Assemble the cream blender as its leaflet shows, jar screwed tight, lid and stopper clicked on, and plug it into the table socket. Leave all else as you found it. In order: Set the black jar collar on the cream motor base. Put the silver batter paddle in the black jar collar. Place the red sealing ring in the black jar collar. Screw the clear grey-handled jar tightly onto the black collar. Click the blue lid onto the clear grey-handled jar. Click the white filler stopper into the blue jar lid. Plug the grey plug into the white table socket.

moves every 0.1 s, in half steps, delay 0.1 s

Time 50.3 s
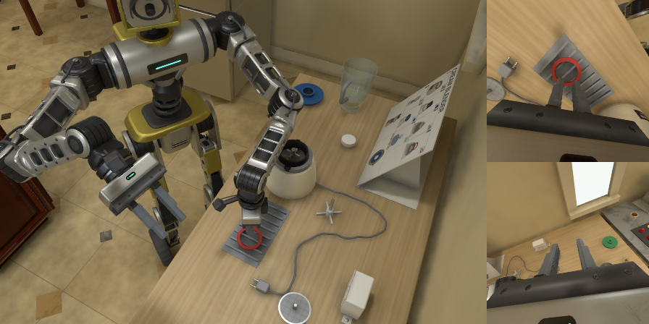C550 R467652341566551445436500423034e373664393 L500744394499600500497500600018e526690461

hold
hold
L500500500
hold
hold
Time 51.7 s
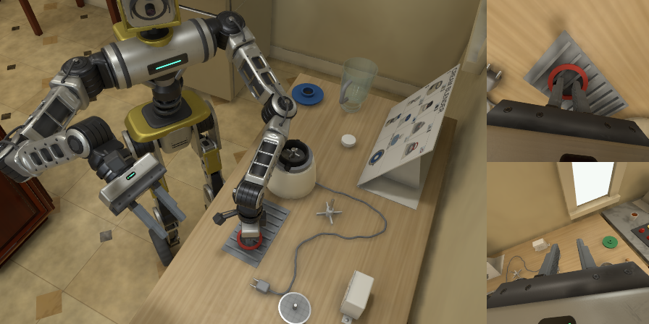C550 R467652341566551445436500423034e373664393 L501758393500600500497500600018e523695461

L500502500500500500520
hold
hold
hold
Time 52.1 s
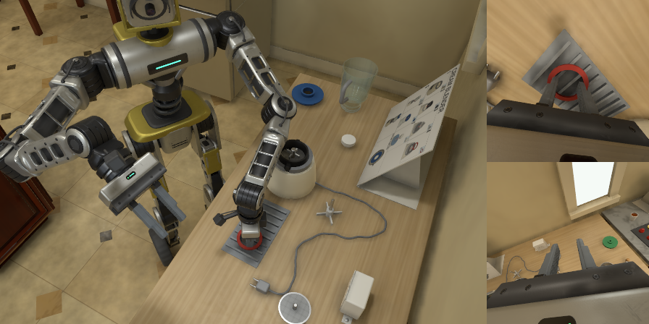C550 R467652341566551445436500423034e373664393 L501758393500600500497500600036e523695461

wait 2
L500490500500500500507
L500474500
L501448499
L500434500e511480497
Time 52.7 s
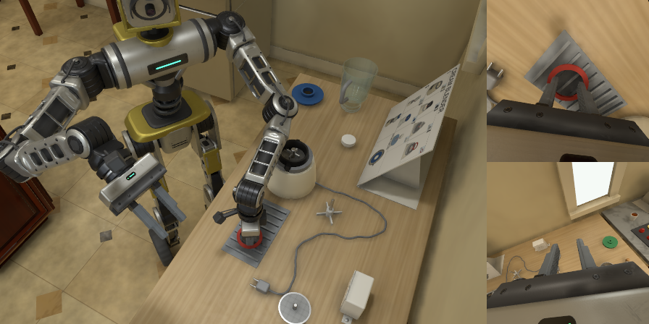C550 R467652341566551445436500423034e373664393 L501753393500600500497500600037e524693461

L499442499
L500462500
L500480500
hold
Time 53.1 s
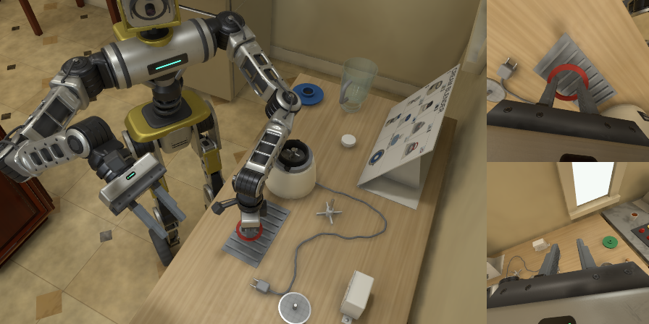C550 R467652341566551445436500423034e373664393 L501744393500600500497500600037e526690461

hold
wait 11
L507494507
L518486516
L532474533500498500500
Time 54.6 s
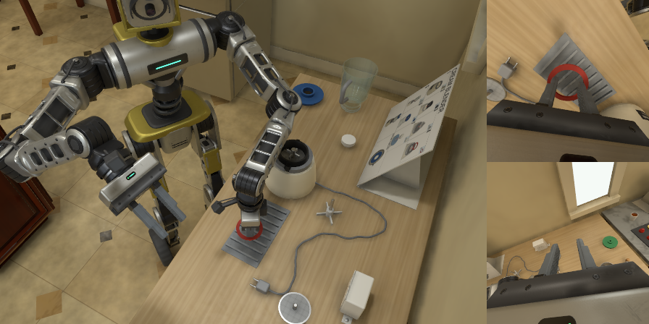C550 R467652341566551445436500423034e373664393 L502743394500600500497500600037e528690462

L544464547500496500500
L557454559500496500500
L564448566501496501500
L569444570501496501500
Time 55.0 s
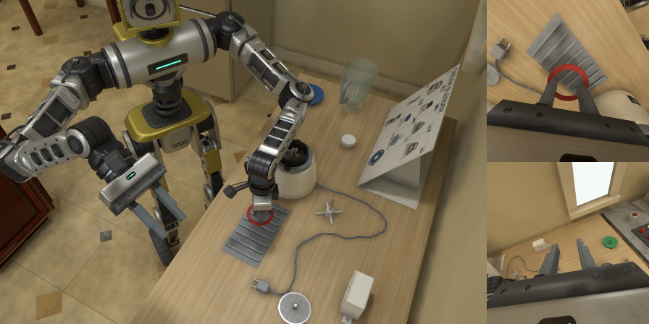C550 R467652341567551445436500423034e373664393 L512735404500600499495501600037e541687473

L567444571501496501500
L567444571503496500500
L567446569503496500500e548460569
L561450563500496500500
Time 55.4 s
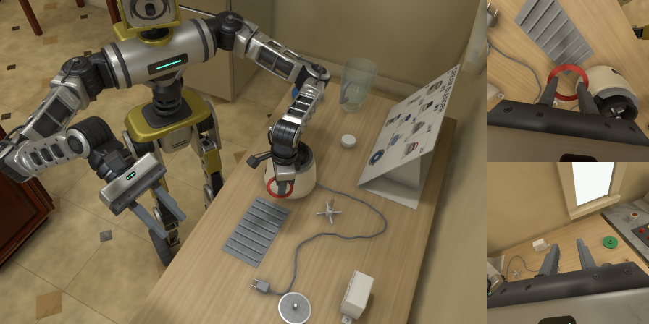C550 R467652341567551445436500423034e373664393 L526723419500600500491500600037e552681488

L551458554500496500500e532462560
L535472538e520470540
L522482523e511480524
L512490511e505490510
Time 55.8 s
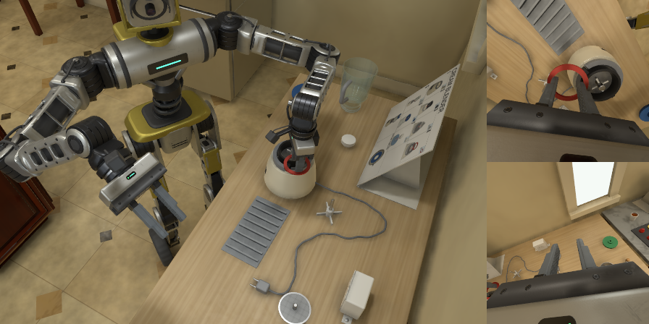C550 R467652341566551445436500423034e373664393 L536715429500600499489500599037e557675497

Le501494501
hold
hold
hold
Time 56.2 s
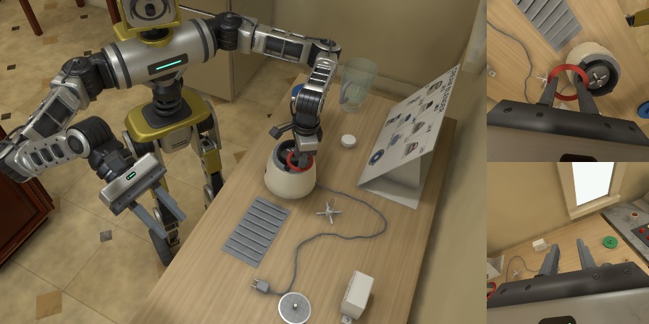C550 R467652341566551445436500423034e374664393 L537714430500600500489500599037e558674498

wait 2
L499502513
L497502527
L496504545
L495506558
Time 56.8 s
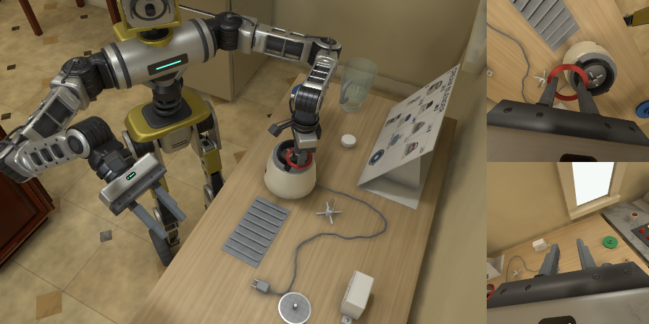C550 R467652341566551445436500423034e374664393 L537715436500600500489500599037e559674503

L494512562501498501500
L493516560
L494524547
L497528533
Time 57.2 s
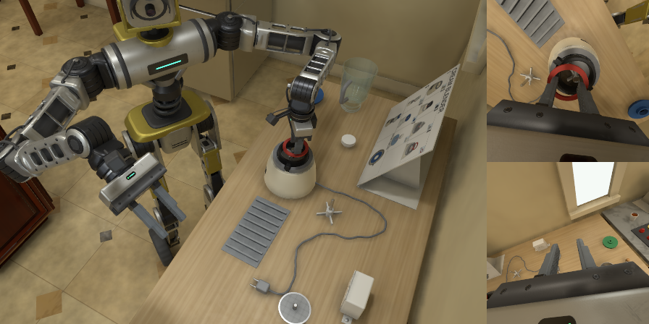C550 R467652341567551445436500423034e374664393 L536718448499600500488500599037e561675514

L498530517
L499530507
L499530501
L500528500
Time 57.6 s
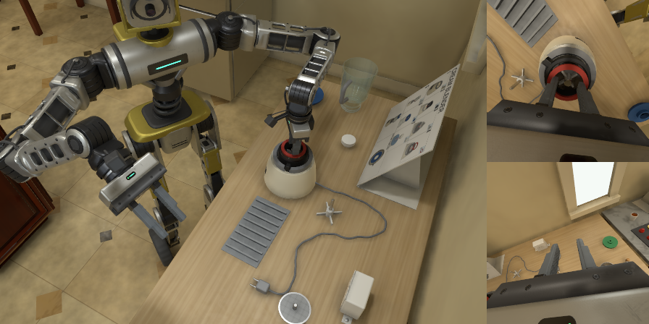C550 R467652341566551445436500423034e373664393 L535725450499600500489499599037e561677517

L500526500
L500526500
L500524500
L500522500
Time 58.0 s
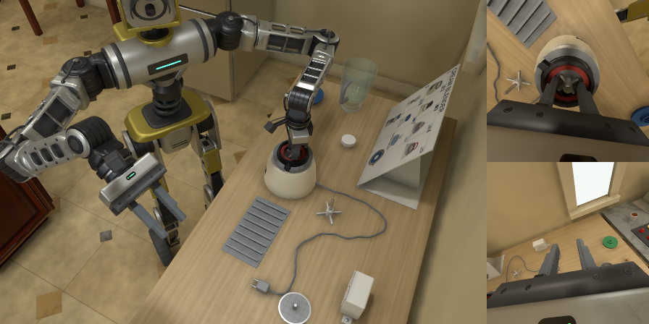C550 R467652341566551445436500423034e373664393 L535730450499600500489500599037e560679518

L500516500
L500510500
L500506500
hold
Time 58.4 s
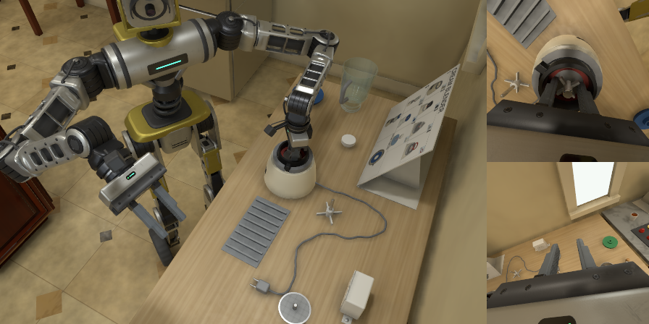C550 R467652341566551445436500423034e374664393 L535732450499600500489500599037e560679518

hold
L500502500501500501490
L499500501501500501490
hold
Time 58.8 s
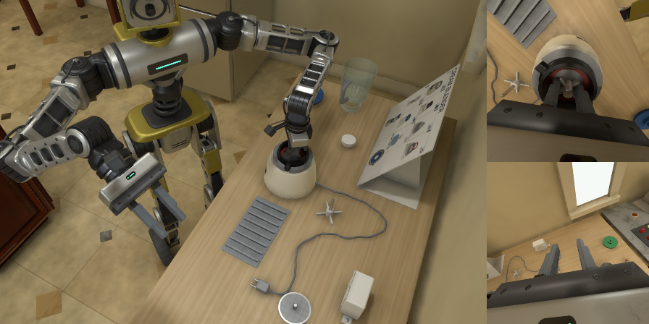C550 R467652341566551445436500423034e373664393 L535732450499600500488500599028e560679518

hold
L500500500500500500503
hold
hold
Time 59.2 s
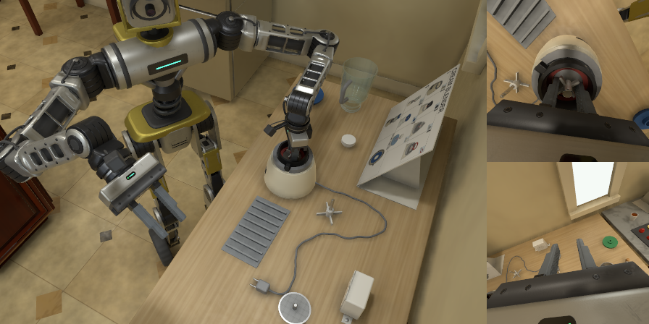C550 R467652341566551445436500423034e373664393 L535732450499600500489499599030e560679518

hold
L500492500
L500482500
L501466499500498500500
L506454500500496500500
L514450500500486500500
